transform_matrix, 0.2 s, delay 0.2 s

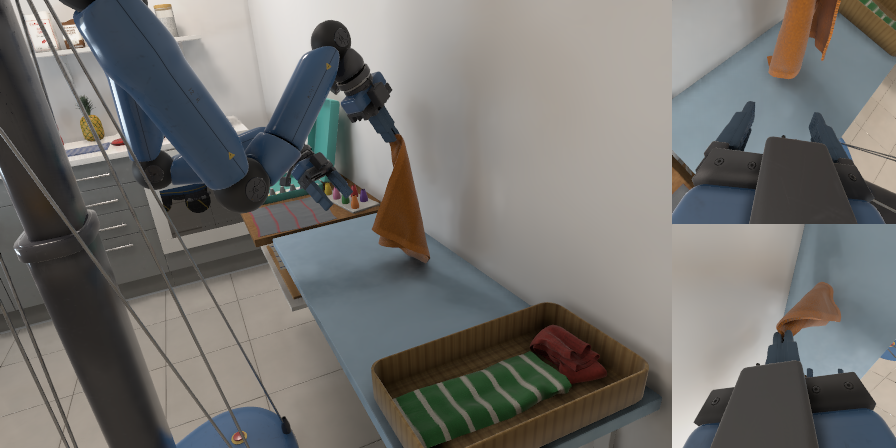R 549 -61 329, 49 0 -87, -80 -39 -45, 2. L 465 92 158, 40 -58 -71, -82 -58 0, 79. Base. Camera 144 -899 540, 27 88 -40, 93 -34 -11
right matrix: 0.340 -0.801 0.493 0.549 -0.920 -0.391 -0.002 -0.061 0.195 -0.453 -0.870 0.329; gripper: 0.002
left matrix: 0.410 -0.818 0.404 0.465 -0.579 -0.576 -0.577 0.092 0.704 0.003 -0.710 0.158; gripper: 0.079
base: 0.000 0.000 0.000

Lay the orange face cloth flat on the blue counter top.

right matrix: 0.224 -0.835 0.503 0.549 -0.966 -0.258 0.001 -0.061 0.129 -0.486 -0.864 0.314; gripper: 0.000
